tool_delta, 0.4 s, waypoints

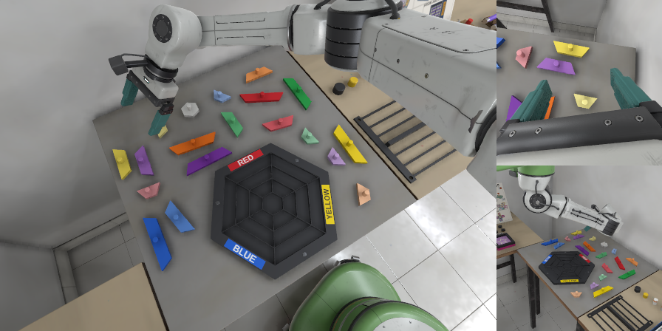R -262 494 355, -54 77 -33, -69 -18 70, 94. Base. Head -45 66. Camera 607, 0 91 41, 100 0 0

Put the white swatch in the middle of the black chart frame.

R442494481518469465500 B500500500
